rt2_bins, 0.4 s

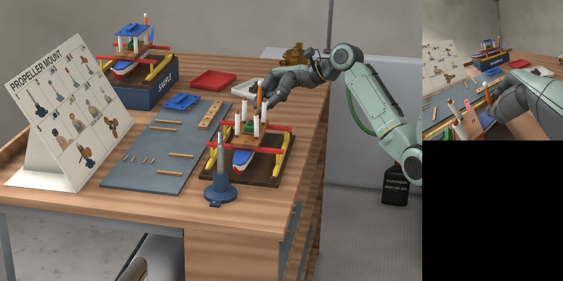R 585 -125 98, 46 53 -72, 78 -63 3, 0, tips 20 44 149, 22 70 150, 9 54 76, -13 52 68. Base. Camera -31 1499 804, 39 -82 -42, -91 -42 -1

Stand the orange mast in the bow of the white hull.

0 128 128 126 128 128 128 255 128 128 128 128 128 128 128 128 128 128 128 128 128 128 128
